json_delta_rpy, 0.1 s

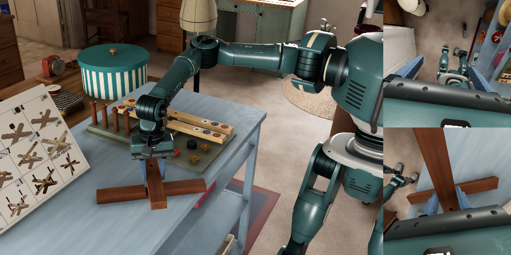R 498 -461 947, 0 1 -100, 72 -69 -1, 39. L 316 157 1264, 0 0 -100, 0 -100 0, 110. Base. Camera 1158 112 1604, -72 -49 -50, -57 82 2

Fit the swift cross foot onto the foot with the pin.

{"right": {"position": {"x": 0.2, "y": 0.5, "z": -3.5}, "grip": 0.27}}
